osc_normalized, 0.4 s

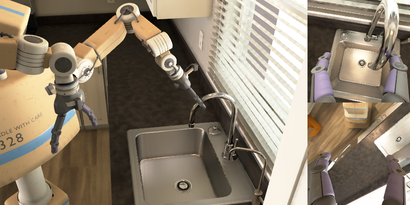R 280 42 1373, 0 0 -100, 0 100 0, 126, tips 0 -74 146, 0 74 147. L 340 621 1227, 33 46 -82, 84 -55 3, 126, tips 0 74 146, 0 -74 147. Camera 882 -380 1937, -51 67 -55, 80 60 -1

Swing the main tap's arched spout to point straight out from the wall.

[0.002, -0.002, 0.000, 0.000, 0.000, 0.000, -1.00, 0.000, 0.000, 0.000, 0.000, 0.000, 0.000, -0.017, 0.009, -0.003, 0.007, -0.002, -0.003, -1.00, 0.000, 0.000, 0.000, 0.000, 0.000, 0.000]
